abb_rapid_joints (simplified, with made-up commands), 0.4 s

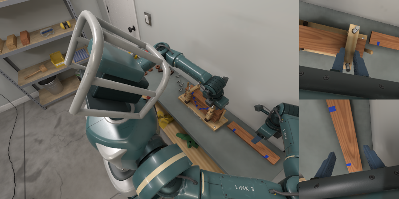R joints 94 46 -101 78 -85 83 -59, 545 -296 71, 0 0 -100, 100 0 0, 66. L joints 102 2 -97 88 -98 82 87, 475 -74 138, 35 0 -94, 0 -100 0, 21. Torso joints 404. Base. Camera 6 -294 750, 27 59 -76, 84 -53 -11
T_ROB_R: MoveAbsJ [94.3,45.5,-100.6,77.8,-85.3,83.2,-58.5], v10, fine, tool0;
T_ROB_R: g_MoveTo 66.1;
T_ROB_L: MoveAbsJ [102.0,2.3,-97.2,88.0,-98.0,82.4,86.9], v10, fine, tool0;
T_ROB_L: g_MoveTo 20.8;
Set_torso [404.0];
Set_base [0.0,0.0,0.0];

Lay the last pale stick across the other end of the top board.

T_ROB_R: MoveAbsJ [94.3,45.5,-100.6,77.6,-85.3,83.2,-58.6], v10, fine, tool0;
T_ROB_L: MoveAbsJ [100.7,2.2,-98.3,88.6,-99.5,81.2,87.8], v40, fine, tool0;
T_ROB_L: g_MoveTo 0.0;
